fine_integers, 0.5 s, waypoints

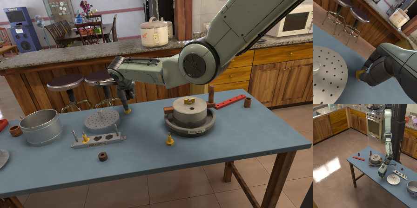R 499 564 42, 2 1 -100, 97 26 2, 0, tips 20 43 148, 22 69 150, 8 52 84, -13 49 75. Camera -235 251 479, 85 19 -49, 17 -98 -9
49909,56393,4218,19055,24866,273,0,1957,4269,14797,2203,6919,14976,836,5214,8382,-1345,4891,7458

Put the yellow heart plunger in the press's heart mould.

48514,56382,8248,15610,27169,292,0,2155,5850,14271,2442,5383,14414,842,5223,7718,-1347,5072,6867
